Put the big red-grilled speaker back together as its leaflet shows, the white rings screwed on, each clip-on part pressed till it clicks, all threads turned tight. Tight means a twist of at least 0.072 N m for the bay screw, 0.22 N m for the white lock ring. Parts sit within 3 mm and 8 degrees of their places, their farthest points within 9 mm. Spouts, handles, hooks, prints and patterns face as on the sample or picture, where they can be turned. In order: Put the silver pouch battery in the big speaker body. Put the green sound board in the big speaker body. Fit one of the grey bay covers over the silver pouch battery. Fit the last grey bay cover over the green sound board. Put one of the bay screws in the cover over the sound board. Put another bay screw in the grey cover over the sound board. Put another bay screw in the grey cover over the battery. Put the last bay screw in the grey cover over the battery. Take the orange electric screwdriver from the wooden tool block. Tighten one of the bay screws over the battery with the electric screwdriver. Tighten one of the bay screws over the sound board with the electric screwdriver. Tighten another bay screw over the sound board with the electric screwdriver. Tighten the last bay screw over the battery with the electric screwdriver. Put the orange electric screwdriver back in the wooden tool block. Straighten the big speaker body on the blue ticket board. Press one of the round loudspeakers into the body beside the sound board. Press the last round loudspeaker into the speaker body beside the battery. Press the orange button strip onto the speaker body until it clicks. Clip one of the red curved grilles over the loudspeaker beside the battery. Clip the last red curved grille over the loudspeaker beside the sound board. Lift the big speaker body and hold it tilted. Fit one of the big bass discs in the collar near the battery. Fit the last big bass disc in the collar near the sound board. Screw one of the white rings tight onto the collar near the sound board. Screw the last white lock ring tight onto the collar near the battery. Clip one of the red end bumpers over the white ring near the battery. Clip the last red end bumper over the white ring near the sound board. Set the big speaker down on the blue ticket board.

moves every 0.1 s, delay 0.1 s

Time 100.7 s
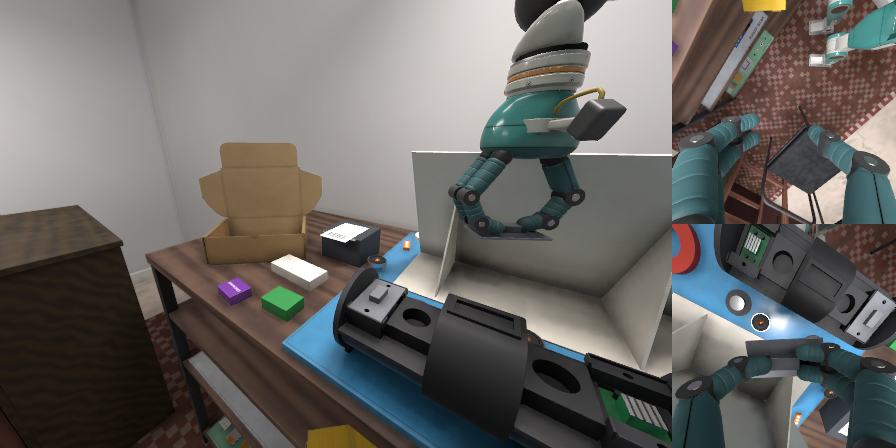C519 R553523317500600499400500507023t500480629i512519630m488520630e610439279 L427523282500600500500500400053t500536646i512465646m488466647e373457229 E491519

B496527433
B496529429
B496529427
B496528429
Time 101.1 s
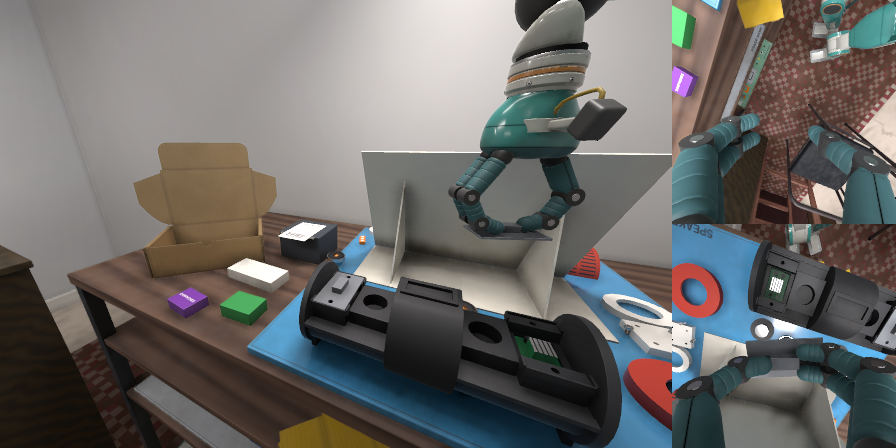C519 R553523317500600500400500507023t500480629i512519630m488520630e610439277 L427523282500600500500500400053t500536646i512465646m488466647e372457231 E491519

B496527433
B496525438
B497521447
B497517457
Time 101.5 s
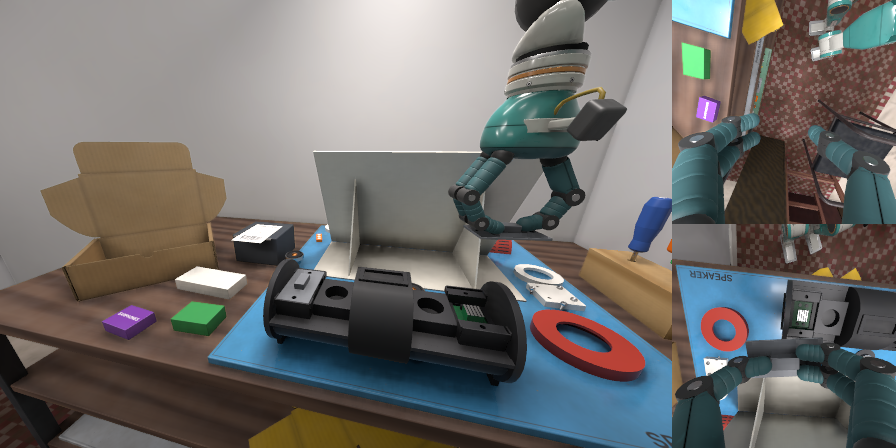C519 R553523317500600500400500507023t500480629i512519630m488520630e611439277 L427523282500600500500500400053t500536646i512465646m488466647e373457231 E491519

B498512470
B499506484
hold
hold
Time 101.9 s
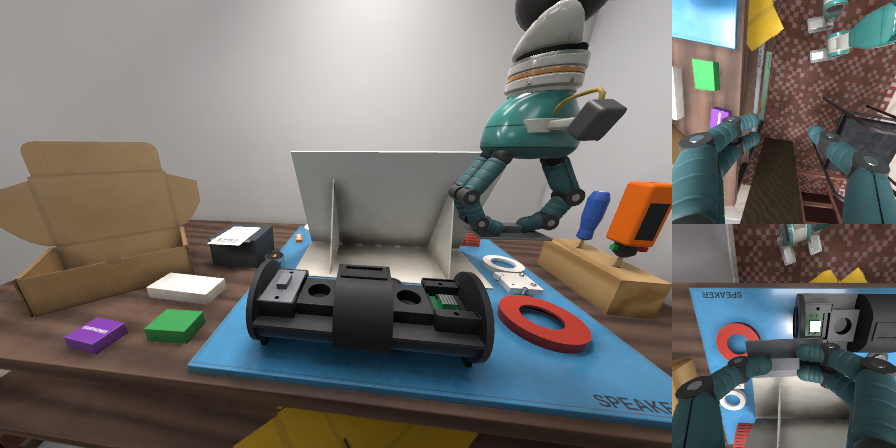C519 R553523317500600500400500507023t500480629i512519630m488520630e610439277 L427523282500600500500500400053t500536646i512465646m488466647e372457231 E491519

hold
hold
hold
R499500500500494500500
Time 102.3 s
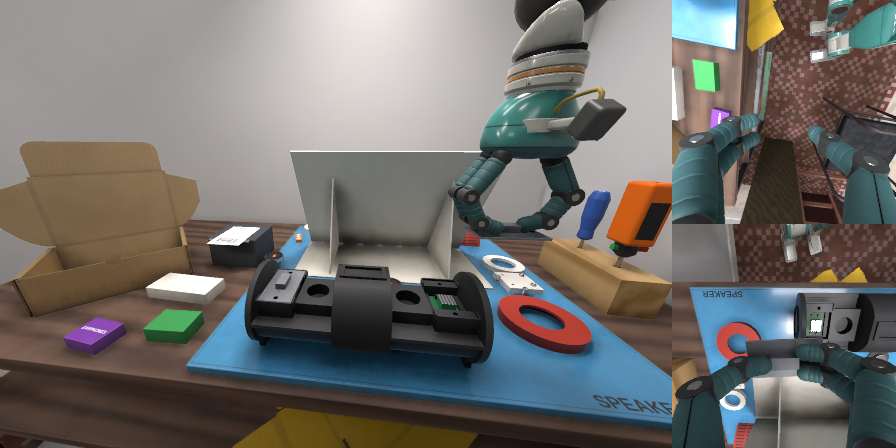C519 R553523317500600499400500507023t500480629i512519630m488520630e610439277 L427523282500600500500500400053t500536646i512465646m488466647e372457231 E491519

R498501500500486500500
R497502500500478500500
R496502499500471501500
R496501499500465501500
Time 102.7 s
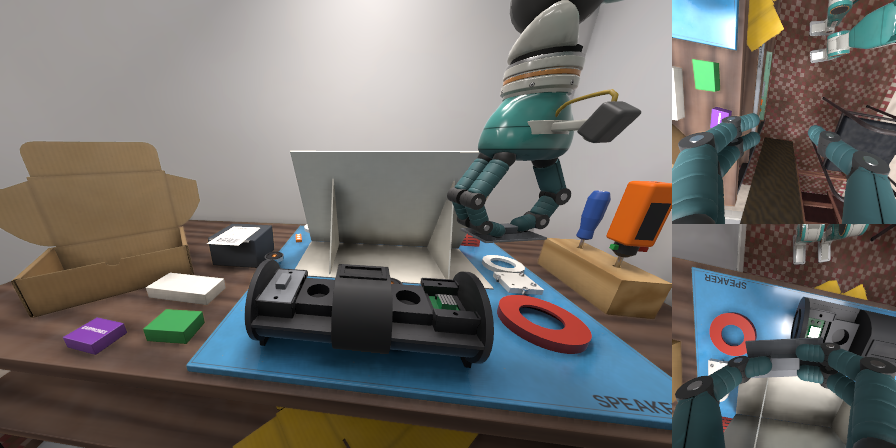C519 R552523317500600500402500481023t500480629i512519630m488520630e610440277 L427523282500600500500500400053t500536646i512465646m488466647e372457231 E491519

R496502499500462500500
R495502499500462500500e497501503
R495503499500462501500e497501503
R494502500500461501500
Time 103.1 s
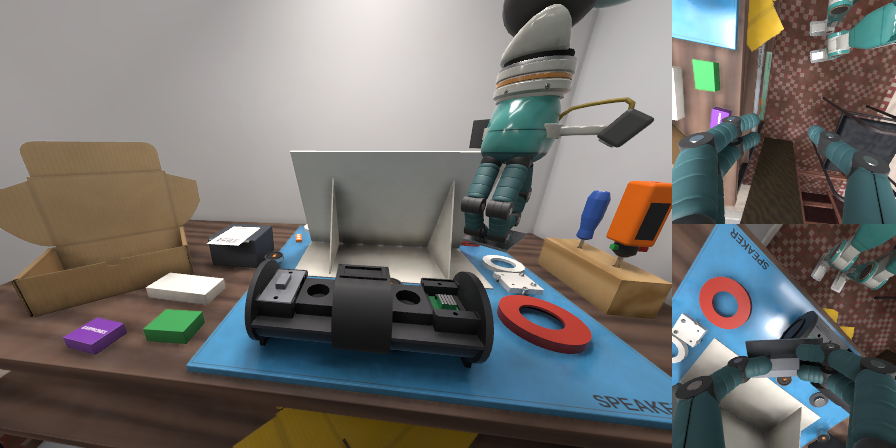C519 R549524317500600500432499426023t500480629i512519630m488520630e609442279 L427523282500600500500500400053t500536646i512465646m488466647e372457231 E491519

R495502499500461501500
R495501500501461501500
R495502500501461500500
R495503499500461500500
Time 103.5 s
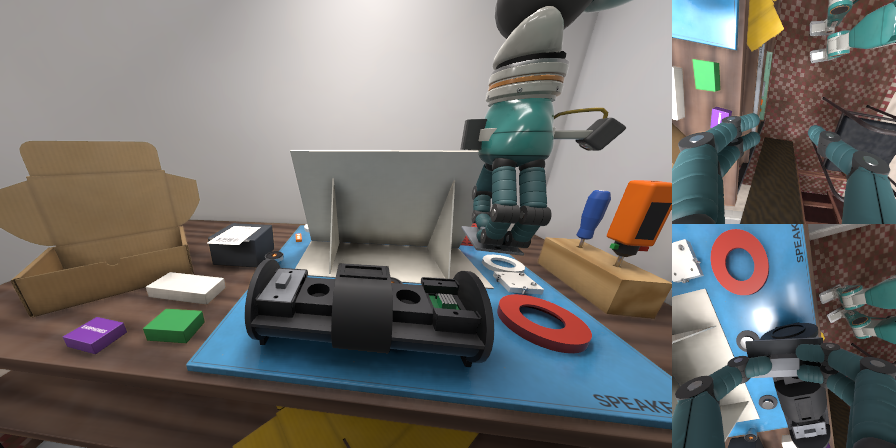C519 R547525317499600500479500402023t500480629i512519630m488520630e609443280 L427523282500600500500500400053t500536646i512465646m488466647e372457231 E491519

R495502499500461501500e497501502
R495502499500461501500
R495502499500461501500
R495503499500462500500
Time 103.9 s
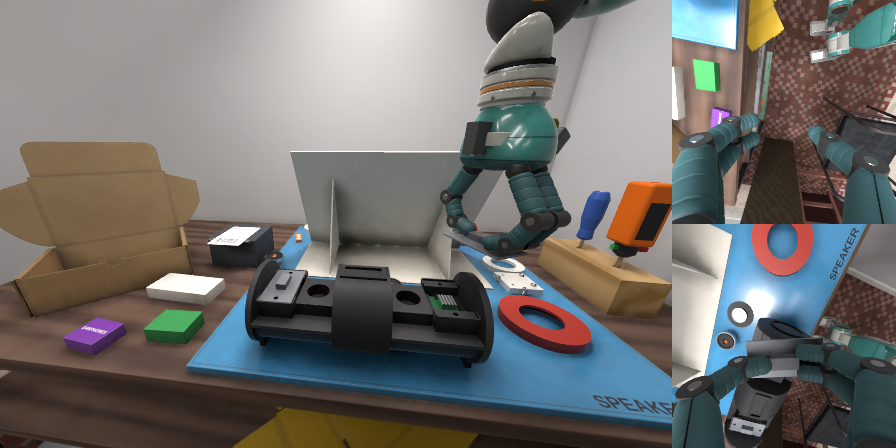C519 R545526316499600499544500410023t500480629i512519630m488520630e607446281 L427523282500600500500500400053t500536646i512465646m488466647e372457231 E491519

R495502500501462500500
R495502500501461501500
R495502499500461501500t500503499e497501502
R495502499500461500500
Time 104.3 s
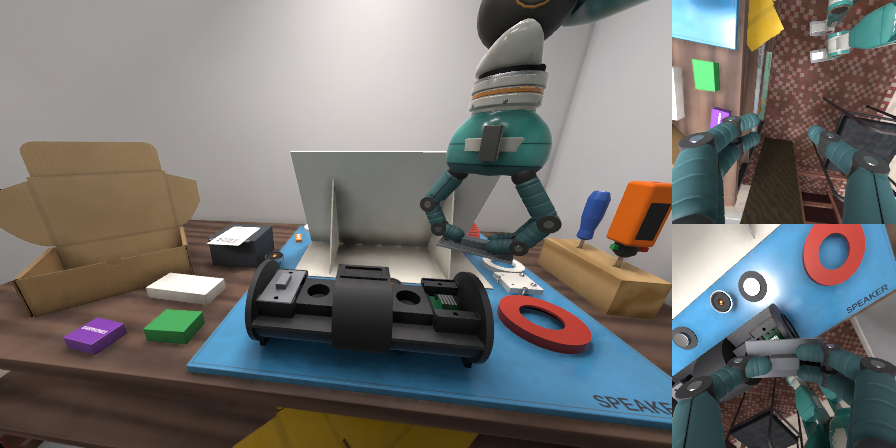C519 R542527316499600500586501450023t500480629i512519630m488520630e606447283 L427523282500600500500500400053t500536646i512465646m488466647e372457231 E491519

R495502500500461500500
R495503500500461500500
R495502500501461501500
R495502499500462501500
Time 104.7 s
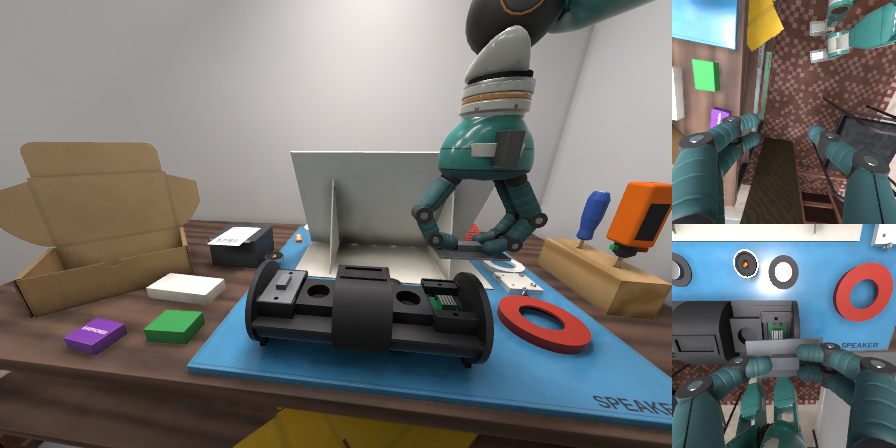C519 R540528316500600500600500500023t500480629i512520630m488520630e605449284 L427523282500600500500500400053t500536646i512465646m488466647e372457231 E491519

R495502499500462500500e497501503
R495503499500461500500e496500503
R495503499500461501500
R495503500500461501500
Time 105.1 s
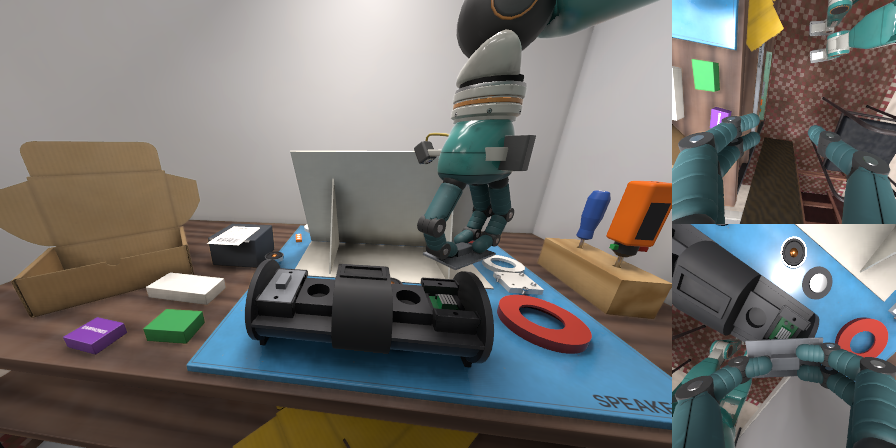C519 R538529315499600500579501561023t500480629i512520630m488520630e604450285 L427523282500600500500500400053t500536646i512465646m488466647e372457231 E491519

R496506499500461500500
R495507499501461500500
R495509499501463501500e496505504
R496516500500471501500e495507504
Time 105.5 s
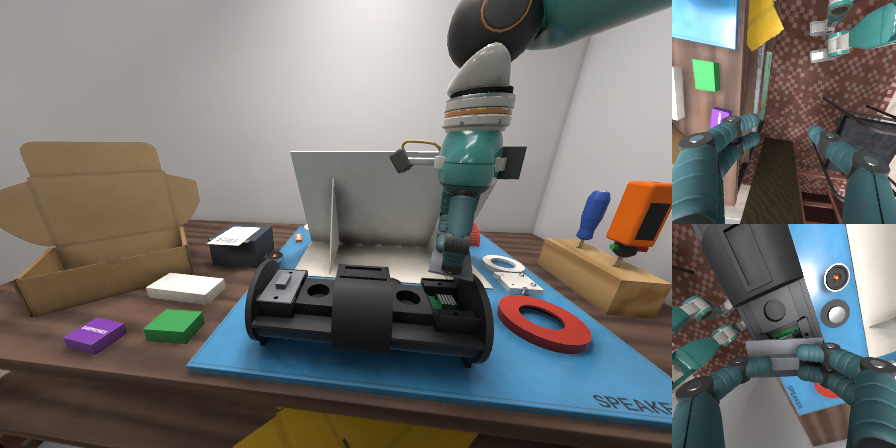C519 R536532315499600500532500595023t500480629i512520630m488520630e602453287 L427523282500600500500500400053t500536646i512465646m488466647e372457231 E491519

R497522500500480500500
R498520500500489500500
R500517499
R500508500
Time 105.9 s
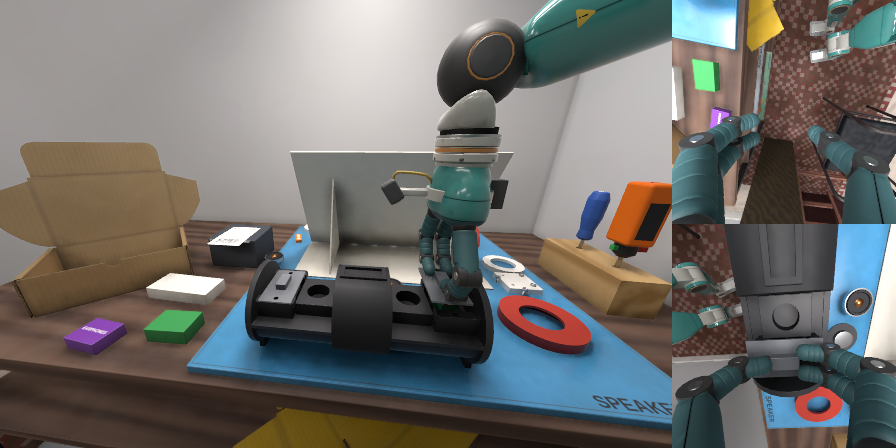C519 R535541315499600500513500599023t500480629i512520630m488520630e601458289 L427523282500600500500500400053t500536646i512465646m488466647e372457231 E491519

hold
hold
hold
R503501500499500503500
R505502500498499506500
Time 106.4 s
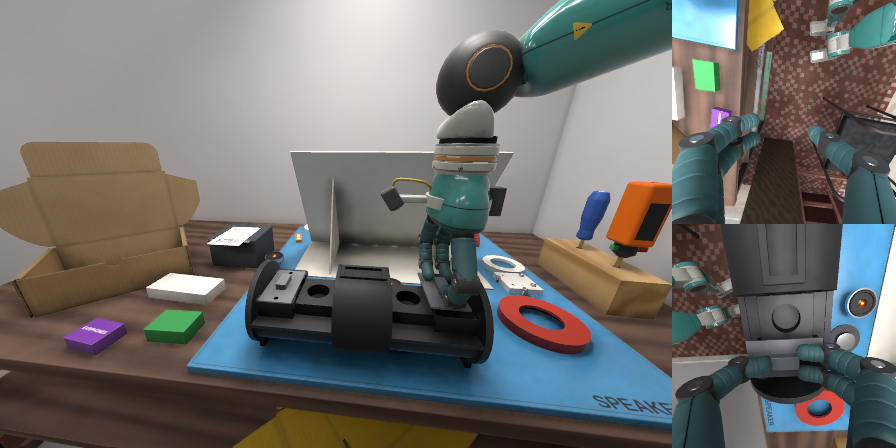C519 R535542315499600500513501599023t500480629i512520630m488520630e602458288 L427523282500600500500500400053t500536646i512465646m488466647e372457231 E491519

R505503500498499506500
R505504501499500505500
R503504501499500503500
R502503501
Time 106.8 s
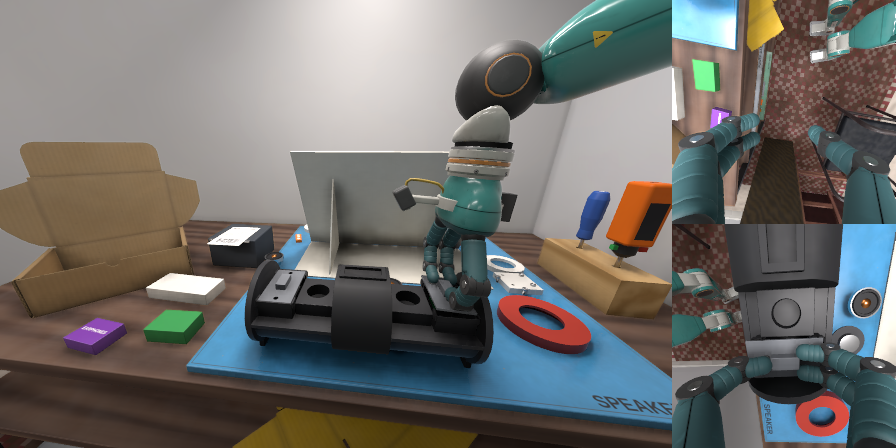C519 R537543315491600497512504599023t500480629i512520630m488520630e606460286 L427523282500600500500500400053t500536646i512465646m488466647e372457231 E491519

R502502501
R502501501
R501501501501500498500
R500502501502500495500t500504498i500498500m500497500
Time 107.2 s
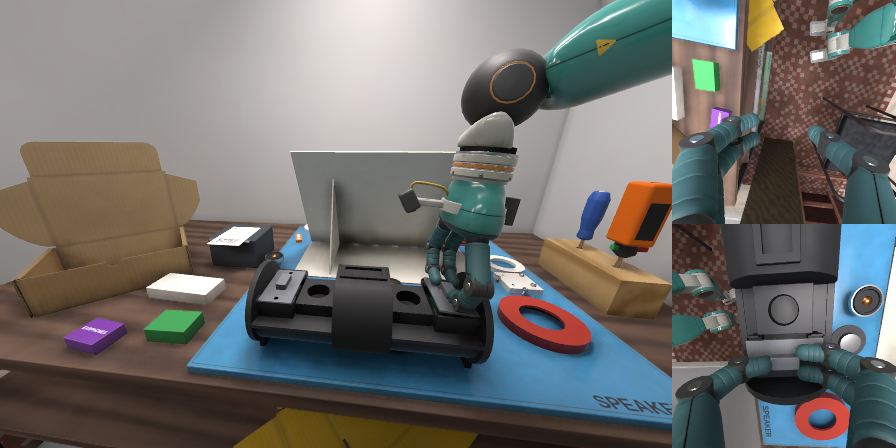C519 R538544316491600497512504599023t500480629i512520630m488520630e606460286 L427523282500600500500500400053t500536646i512465646m488466647e372457231 E491519

R500503500502500494500
R500502500502500494500
R500502500501500496500
R500501500
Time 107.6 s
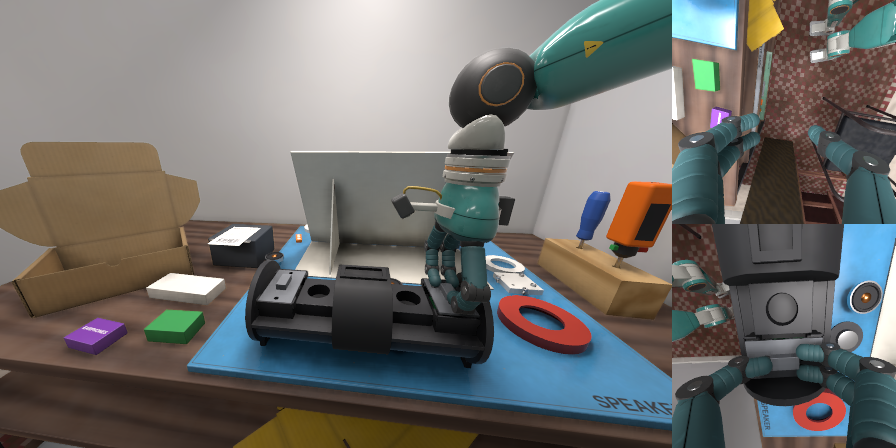C519 R538545316498600500512501599022t500480628i512520631m488520630e603460288 L427523282500600500500500400053t500536646i512465646m488466647e372457231 E491519

R500500500
hold
hold
Rt500502499i500499500m500498500
Rt500499500i500499500m500499500
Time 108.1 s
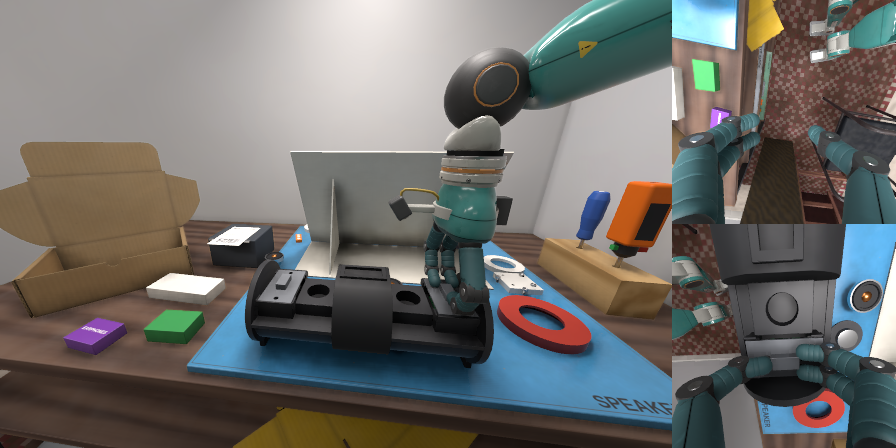C519 R538545316499600500512500599022t500480629i512520631m488520631e602460288 L427523282500600500500500400053t500536646i512465646m488466647e372457231 E491519

Rt500498500i500502500m500502500
Rt500497500i500503500m500503500
Rt500497500i500505500m500505500
Rt500495500i500506500m500506500
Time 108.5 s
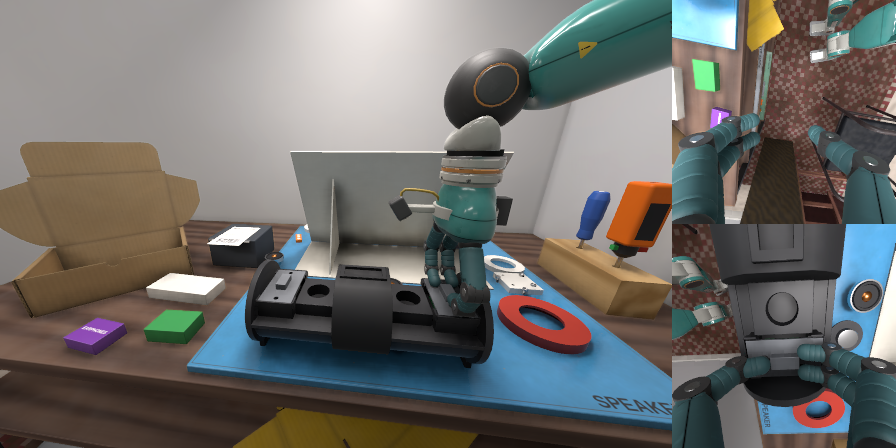C519 R538545316499600500512500599028t500477629i512522631m488522631e602460288 L427523282500600500500500400053t500536646i512465646m488466647e372457231 E491519

Ri500505500m500505500
Ri500504500m500504500
Rm500503500
Ri500502500
R500499500
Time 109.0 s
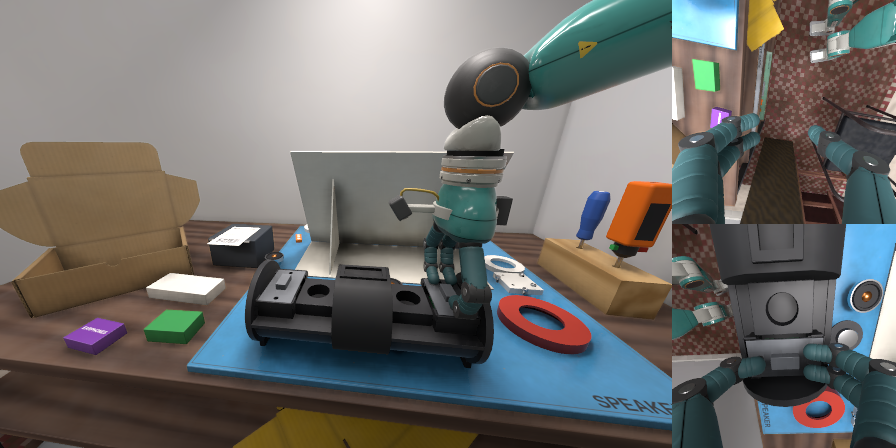C519 R538545316499600500512500599037t500473629i512527630m488528630e602460288 L427523282500600500500500400053t500536646i512465646m488466647e372457231 E491519

R500497500
R500496500i500499500m500499500
Rm500498500
hold
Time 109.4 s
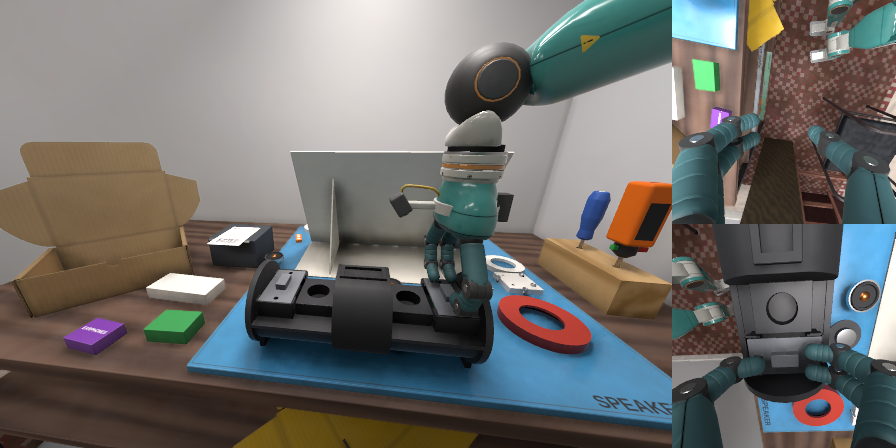C519 R538544316499600500512500599038t500473629i512527630m488528630e603459288 L427523282500600500500500400053t500536646i512465646m488466647e372457231 E491519

R500500500i500499500
hold
R500498500
R500494500
R500488500
R500481500
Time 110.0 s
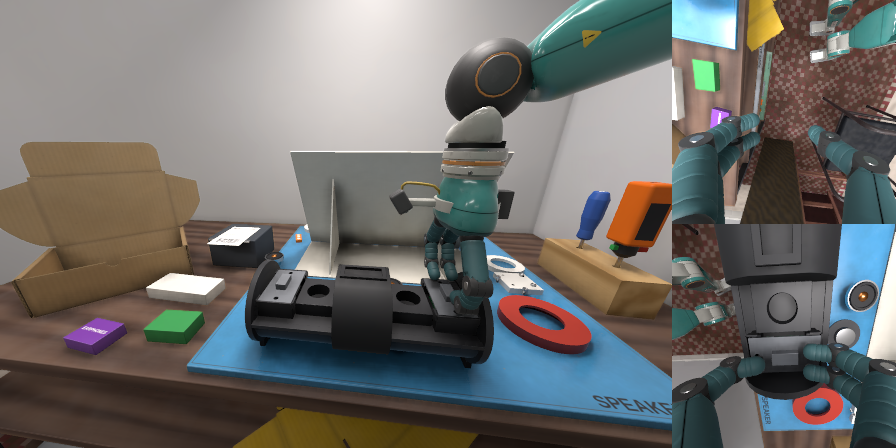C519 R538542316499600500512500599036t500473629i512526630m488527630e603459288 L427523282500600500500500400053t500536646i512465646m488466647e372457231 E491519

R500476500
R500475500e501485496
R500479500
R500485500500500499500
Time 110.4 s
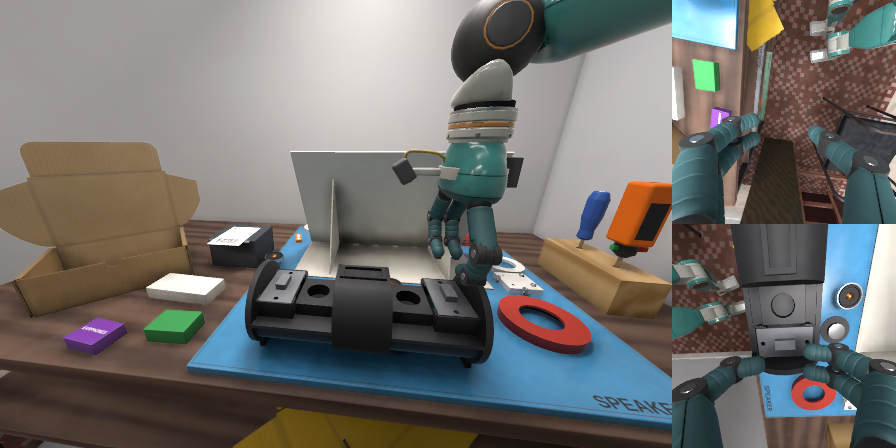C519 R538531316499600500512500599036t500473629i512526630m488526630e604452286 L427523282500600500500500400053t500536646i512465646m488466647e372457231 E491519

R500493499
R499497500
hold
hold
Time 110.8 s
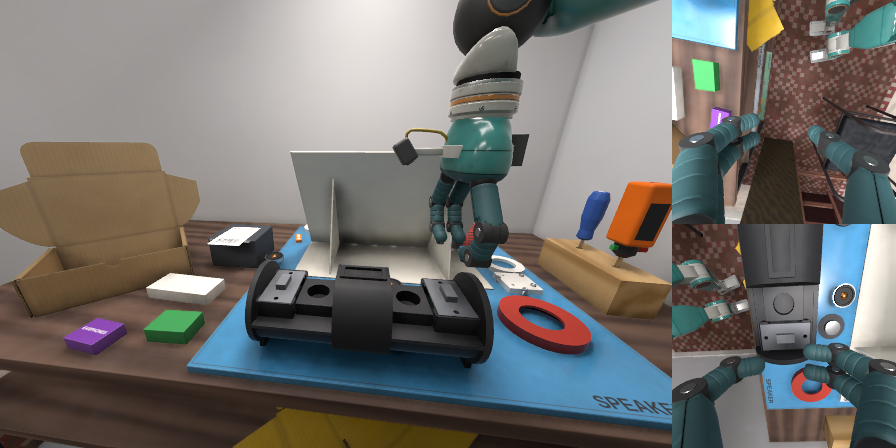C519 R538528316500600500512500599036t500473629i512526630m488526630e604451286 L427523282500600500500500400053t500536646i512465646m488466647e372457231 E491519

hold
B504499500
B517499501
B532498502
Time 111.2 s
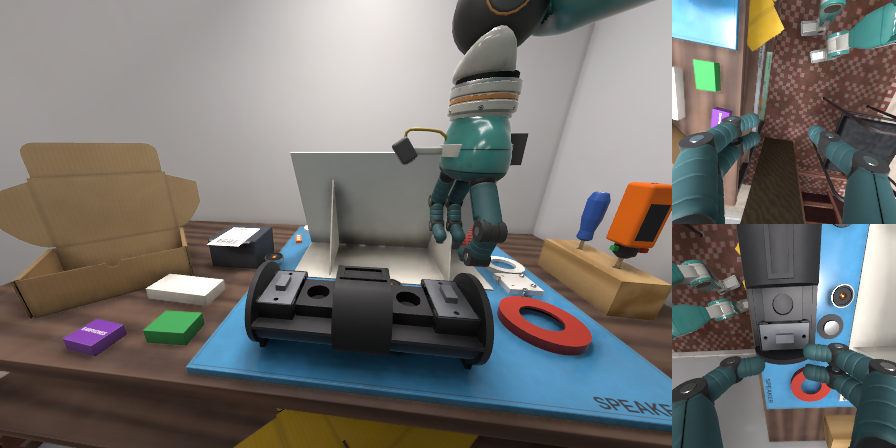C518 R538528316500600500512500599036t500473629i512526630m488526630e603452287 L427523282500600501500501400053t500536646i512465646m488466647e372458232 E491519

B544498503
B546497503
B540498503
B526498502
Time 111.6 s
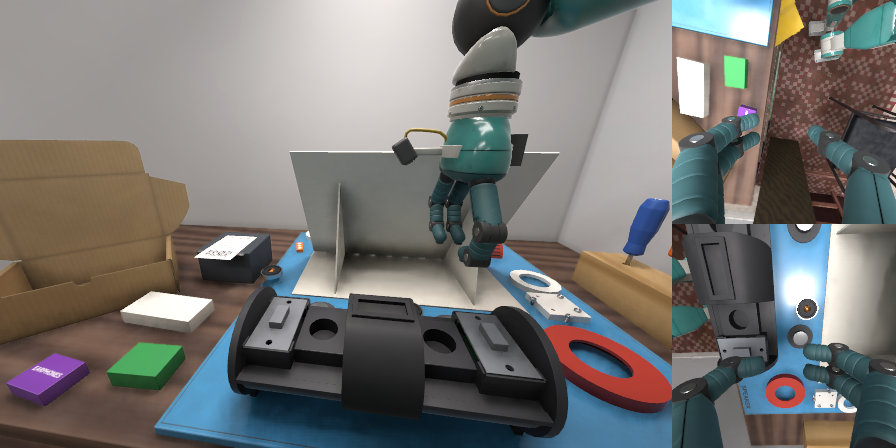C519 R538529315500600499512501599036t500473629i512526630m488526630e604451284 L427523282500600499500499400053t500536646i512465646m488466647e372457229 E491519

hold
hold
R501499496
hold
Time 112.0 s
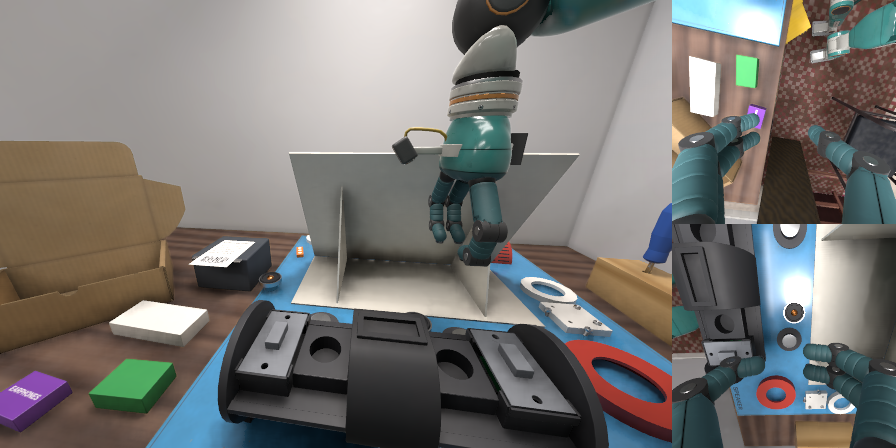C519 R538528316500600500512500599036t500473629i512526630m488526630e603452286 L427523282500600500500500400053t500536646i512465646m488466647e372457231 E491519

hold
hold
hold
hold
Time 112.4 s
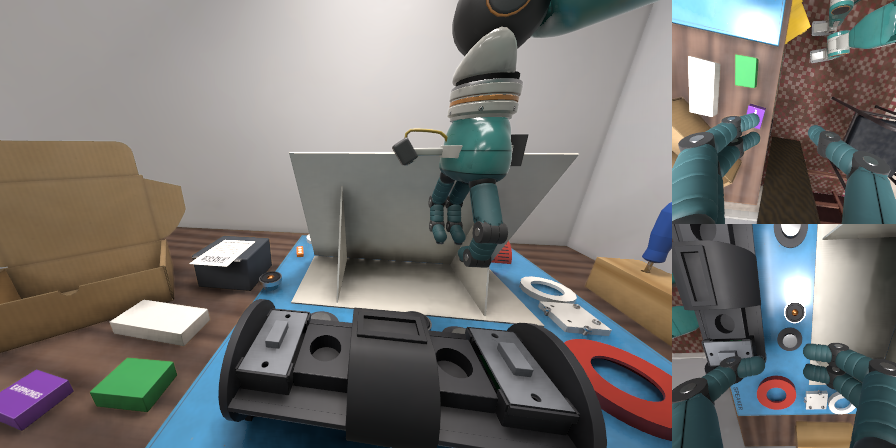C519 R538529316500600500512500599036t500473629i512526630m488526630e604451285 L427523282500600500500500400053t500536646i512465646m488466647e372457231 E491519

hold
hold
R502496500500503500500t500505500i500494500m500495500
R505491498500507501500t500506500i500495500
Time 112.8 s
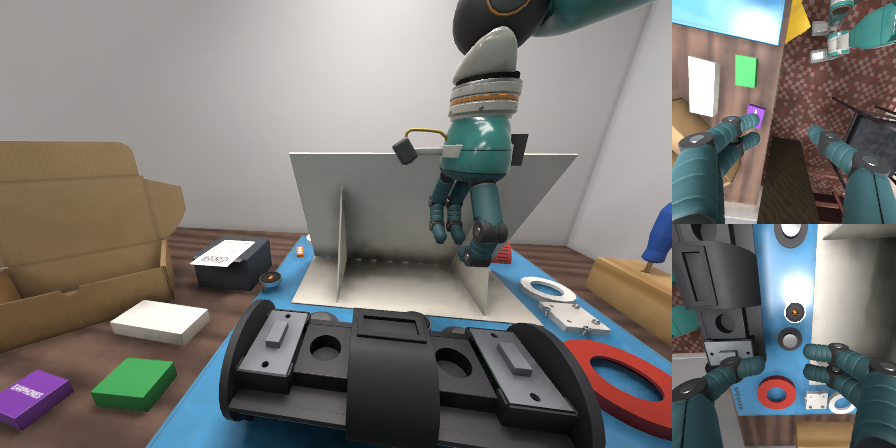C519 R538528315500600500514500599035t500474629i512525630m488526630e604451285 L427523282500600500500500400053t500536646i512465646m488466647e372457231 E491519

R509483496500512501500t500504499i500496499m500496499
R514476496500518501500t500500501i500498500m500498500
R518467494500525502500t500501500i500495500m500496500
R522460492499531503500t500502501m500496501
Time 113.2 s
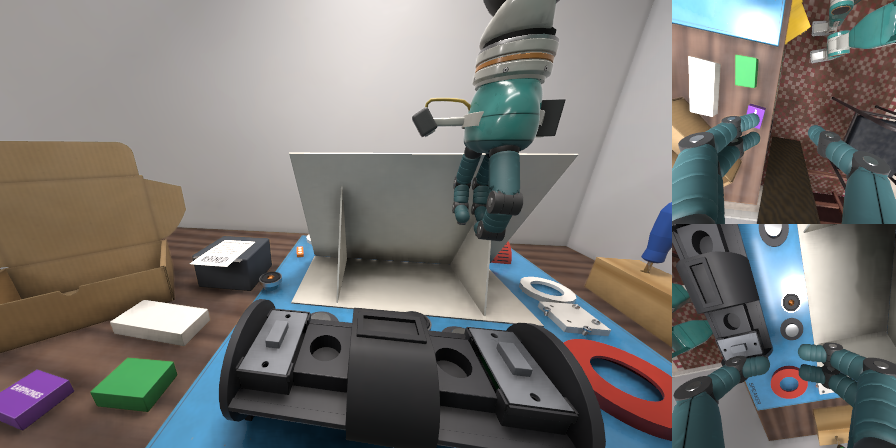C519 R544518314498600500540501592026t500477630i512520630m488521630e611446279 L427523282500600500500500400053t500536646i512465646m488466647e372457231 E491519

R525454492499534503500t500504500i500496501m500496501
R527453492499536503500t500504500i500497500m500496500
R528455494498536503500t500504500i500498500e520485470
R530460498497536504500t500502499i500497499m500497499e517488472
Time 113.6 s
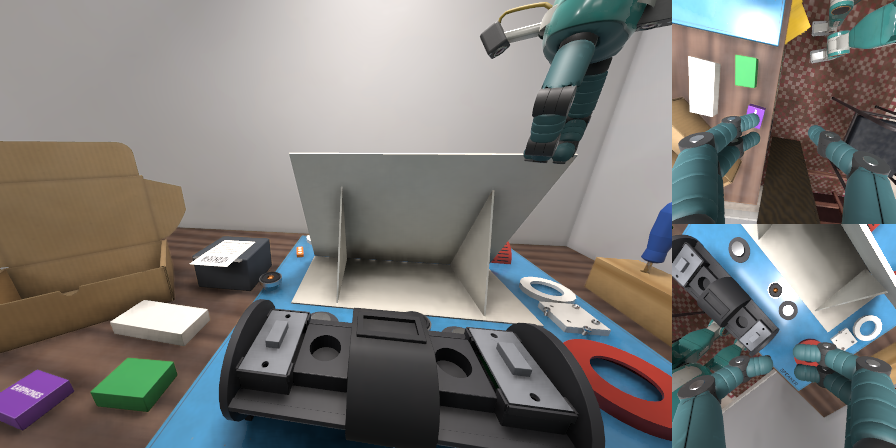C519 R555497310492600502581505558017t500482630i512516631m488516631e621440266 L427523282500600500500500400053t500536646i512465646m488466647e372457231 E491519

R535471507497537504500t500508495i500492496m500492496
R540484516496537503500t500501499i500498500m500498500
R544493524496536503500t500506497i500496498m500495498
R546499528495536504500t500497502i500504502m500504502
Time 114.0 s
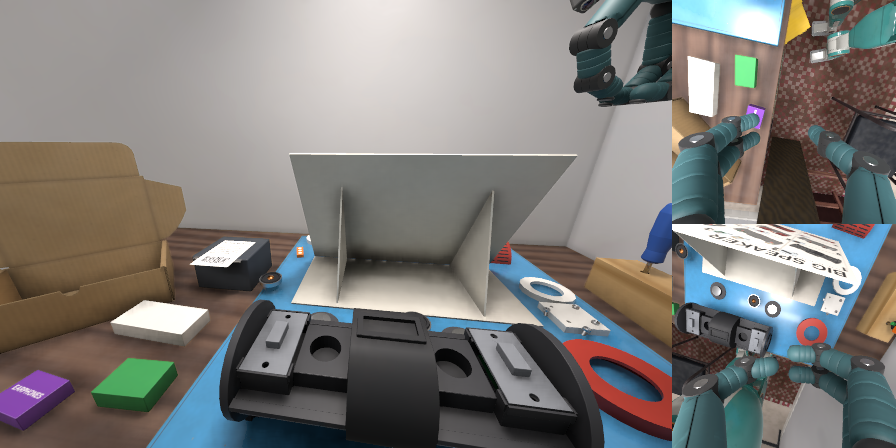C519 R573489316487599502599513505008t500486627i512512629m488512629e627440257 L427523282500600500500500400053t500536646i512465646m488466647e372457231 E491519

R547501530495536504500
R546502530495536503500m500504502
R540509529495536503500t500499501
R531519528494536504500e495502510
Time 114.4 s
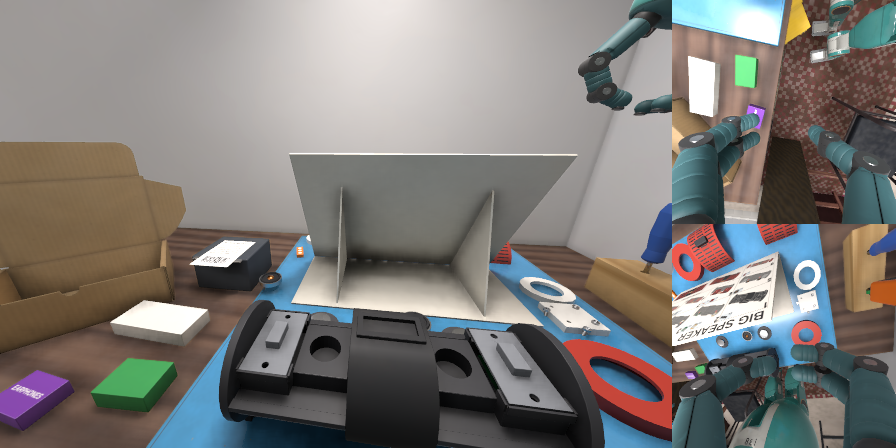C519 R591489328482598502589517457014t500484629i512515630m488515630e628442257 L427523282500600500500500400053t500536646i512465646m488466647e372457231 E491519

R519531527494535504500e494506513
R510541527494535503500e492510518
R505548526492535504500e490515522
R503548526492535504500
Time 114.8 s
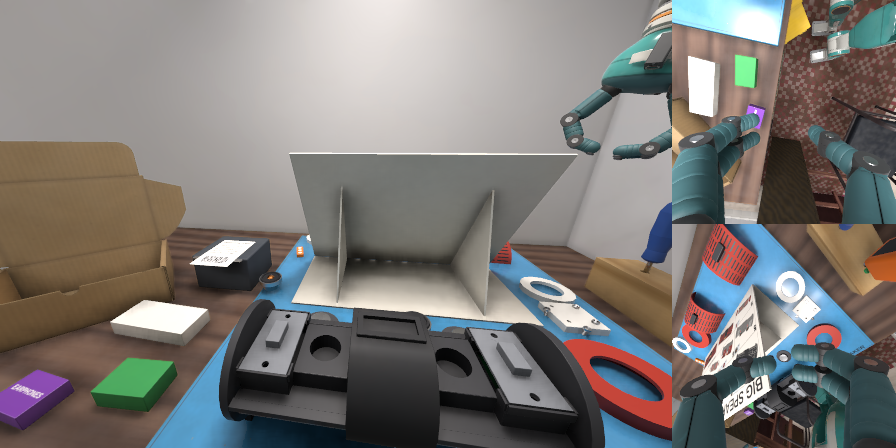C519 R599507341476597503546514412014t500484629i512515630m488515631e624446266 L427523282500600500500500400053t500536646i512465646m488466647e372457231 E491519

R503548524492534504500
R503544523493532504500
R503536519494527503500
R502528515495520502500
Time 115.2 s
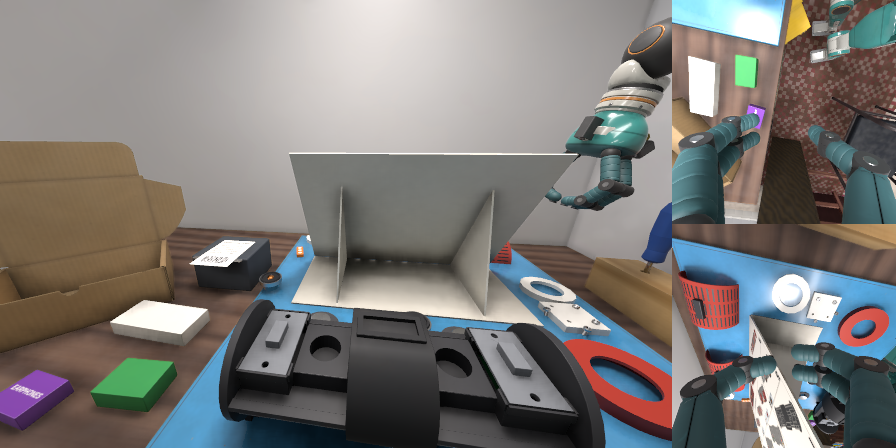C519 R600526351472596504499504400014t500484629i512515630m488515631e618456275 L427523282500600500500500400053t500536646i512465646m488466647e372457231 E491519

R501519510497513502500
R501512505498508501500
R501505502499504500500
hold
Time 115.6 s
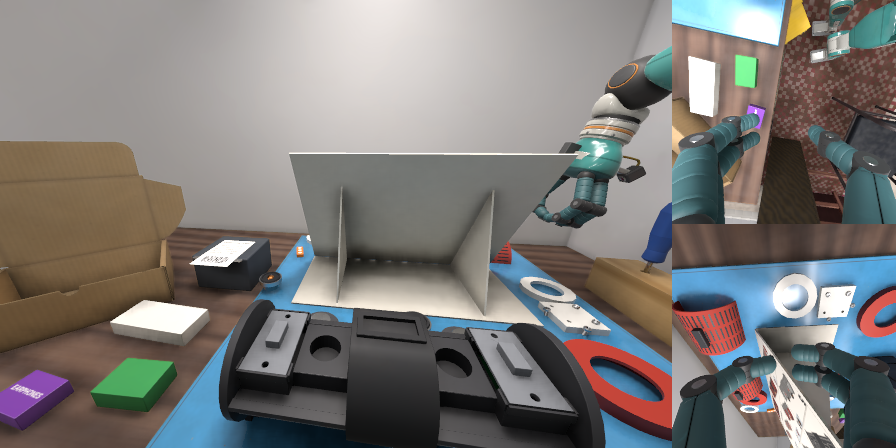C519 R600532354471596504485500401014t500484629i512515630m488515631e616460278 L427523282500600500500500400053t500536646i512465646m488466647e372457231 E491519

hold
R495500502
R489500503
R485499503
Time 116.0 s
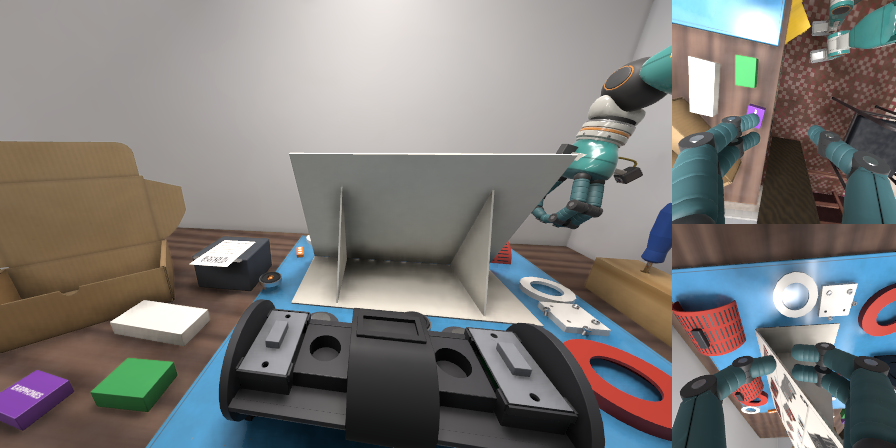C519 R599532354471596504485500401014t500484629i512515630m488515631e615460279 L427523282500600500500500400053t500536646i512465646m488466647e372457231 E491519

R484499503
R486500503
R489500502
R491500501
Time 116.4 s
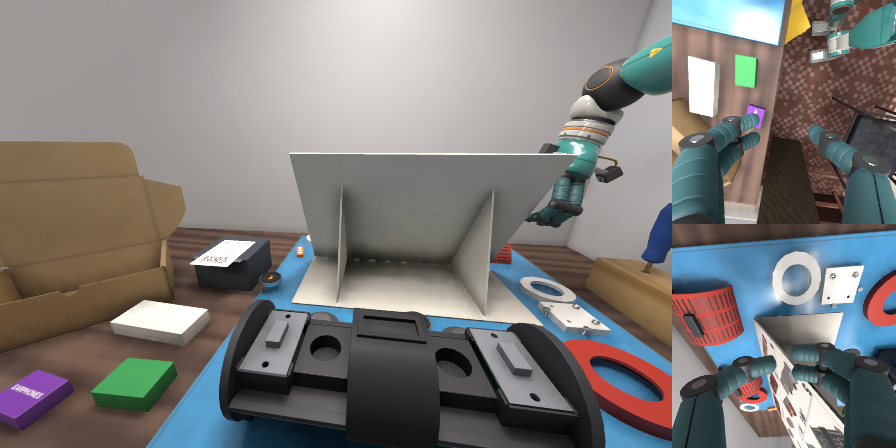C519 R592532356471596504485500401014t500484629i512515630m488515631e613459280 L427523282500600500500500400053t500536646i512465646m488466647e372457231 E491519

R491500501
R491500501
R491500501
R491500501
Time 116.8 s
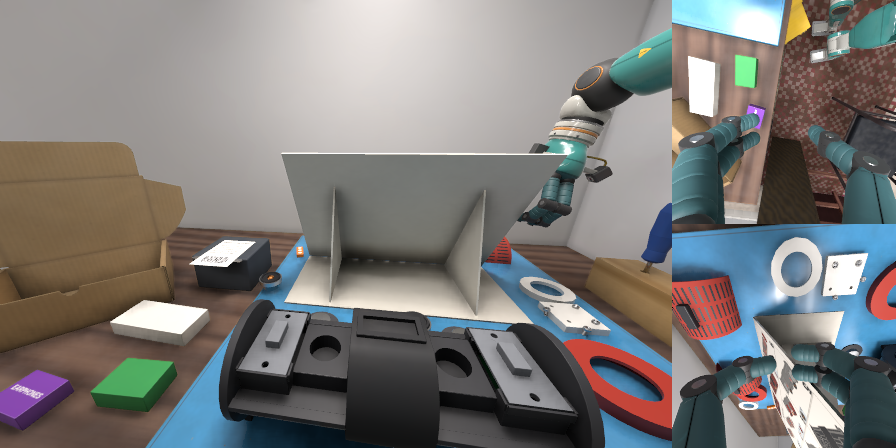C519 R589532356471596505485500401014t500484629i512515630m488515631e613459281 L427523282500600500500500400053t500536646i512465646m488466647e372457231 E491519

R493500501
R501500500
R510500499
R514500498
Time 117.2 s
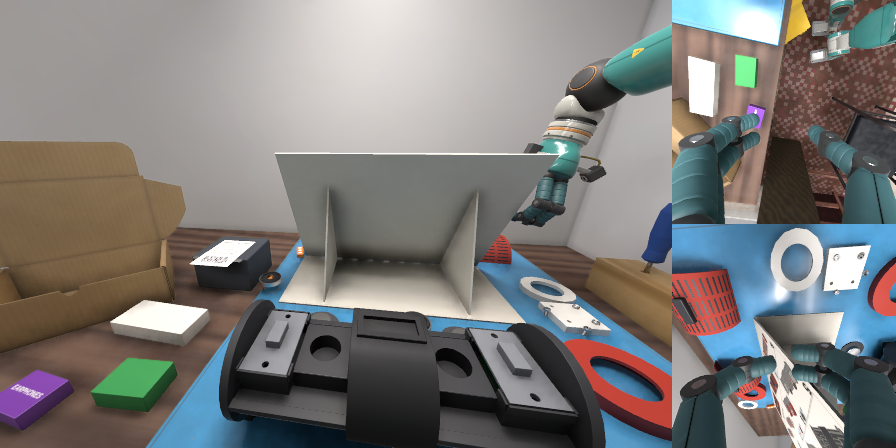C519 R589532356471596505485500401014t500484629i512515630m488515631e612459281 L427523282500600500500500400053t500536646i512465646m488466647e372457231 E491519

R512500498
R508500499
hold
hold
